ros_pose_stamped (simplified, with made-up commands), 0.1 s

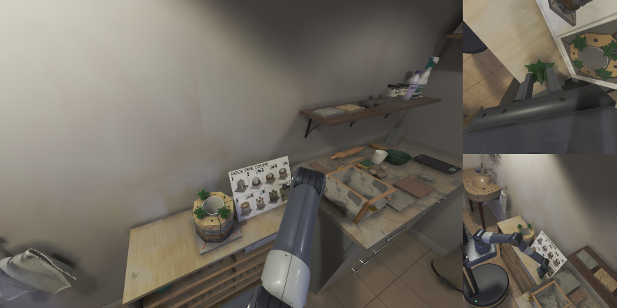R 446 -494 55, 0 0 -100, 97 -25 1, 30. Base. Camera 23 115 829, 77 -34 -54, -40 -92 0
pose: {position: {x: 0.4465, y: -0.4940, z: 0.0545}, orientation: {x: 0.792, y: 0.610, z: 0.000, w: 0.003}}
gripper: {position: 0.0303}
base: {forward: 0.0000, left: 0.0000, turn_left: 0.000}

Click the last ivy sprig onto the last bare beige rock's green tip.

pose: {position: {x: 0.4462, y: -0.4944, z: 0.0546}, orientation: {x: 0.792, y: 0.610, z: 0.000, w: 0.003}}
gripper: {position: 0.0003}
